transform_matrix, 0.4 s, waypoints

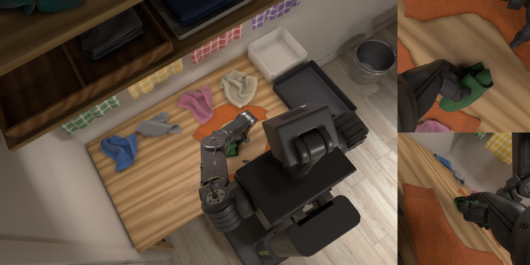R 231 -48 850, 34 16 -93, 84 39 37, 0, tips 27 65 79, 25 93 102, 4 34 53, -8 32 49, -18 31 46. L 383 -24 840, 14 77 -62, 11 61 78, 13, tips 14 -28 103, 17 -53 105, 4 -53 104, -11 -50 103, -23 -51 92. Base. Camera -42 253 2288, 36 -11 -93, -51 -85 -10
right matrix: -0.421 0.843 0.336 0.231 0.907 0.391 0.157 -0.048 0.001 0.371 -0.929 0.850; gripper: 0.000; thumb: 0.027 0.065 0.079; index: 0.025 0.093 0.102; middle: 0.004 0.034 0.053; ring: -0.008 0.032 0.049; little: -0.018 0.031 0.046
left matrix: -0.984 0.109 0.142 0.383 0.179 0.613 0.770 -0.024 -0.003 0.783 -0.622 0.840; gripper: 0.013; thumb: 0.014 -0.028 0.103; index: 0.017 -0.053 0.105; middle: 0.004 -0.053 0.104; ring: -0.011 -0.050 0.103; little: -0.023 -0.051 0.092
base: 0.000 0.000 0.000

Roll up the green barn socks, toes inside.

right index: 0.024 0.092 0.102; ring: -0.009 0.031 0.049; little: -0.018 0.031 0.045
left matrix: -0.984 0.125 0.127 0.381 0.178 0.677 0.714 -0.035 0.003 0.725 -0.689 0.839; gripper: 0.009; thumb: 0.013 -0.028 0.103; index: 0.017 -0.052 0.105; middle: 0.004 -0.055 0.104; ring: -0.011 -0.054 0.103; little: -0.023 -0.056 0.092
